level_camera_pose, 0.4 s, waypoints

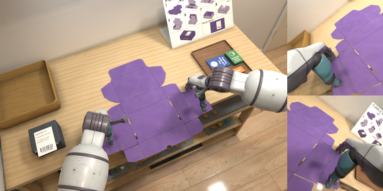R 199 979 610, 4 99 -12, -39 13 91, 119, tips 21 -14 152, 30 130 154, 6 129 155. L -211 979 444, 5 99 -15, 39 -15 -91, 91, tips 21 -2 153, 30 -114 155, 6 -112 155. Base. Camera 1808, -4 84 54, 100 5 0
R550745402504599488461513591119t500500500i500500500m500500500 L447745361505599485539485409091t500500500i500500500m500500500 B500500500

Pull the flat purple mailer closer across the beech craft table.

R551746401505599485461516591119m499497500 L448746360506598484539483410090i501501499m499499500
